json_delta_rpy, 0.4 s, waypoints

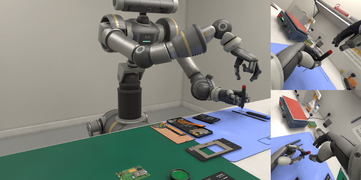R 765 108 164, 0 0 -100, 87 49 0, 31, tips 13 18 104, 20 61 105, 5 61 105, -8 34 56, -18 33 50. L 760 114 81, 87 -50 0, -50 -87 0, 6, tips 12 -29 105, 20 -47 105, 5 -48 105, -8 -36 48, -18 -35 43. Camera 1250 -619 298, -86 46 -23, 48 88 0

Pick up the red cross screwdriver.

{"right": {"position": {"x": 0.1, "y": -0.5, "z": -4.1}, "rotation": {"roll": 0.8, "pitch": 0.1, "yaw": 0.0}, "thumb": {"thumb_x": 0.1, "thumb_y": -0.1, "thumb_z": 0.0}, "index": {"index_x": 0.0, "index_y": 0.1, "index_z": 0.0}, "middle": {"middle_x": 0.0, "middle_y": 0.2, "middle_z": 0.0}, "ring": {"ring_x": 0.0, "ring_y": 0.6, "ring_z": -0.3}, "little": {"little_x": 0.3, "little_y": 0.5, "little_z": -0.3}}, "left": {"position": {"x": -0.1, "y": -0.3, "z": 0.2}, "grip": 0.00, "thumb": {"thumb_x": 2.0, "thumb_y": -19.4, "thumb_z": -7.0}, "index": {"index_x": -1.9, "index_y": 9.6, "index_z": -3.8}, "middle": {"middle_x": -0.3, "middle_y": 8.7, "middle_z": -4.0}, "ring": {"ring_x": -0.1, "ring_y": -0.2, "ring_z": -0.1}, "little": {"little_x": 0.2, "little_y": 0.0, "little_z": 0.0}}}
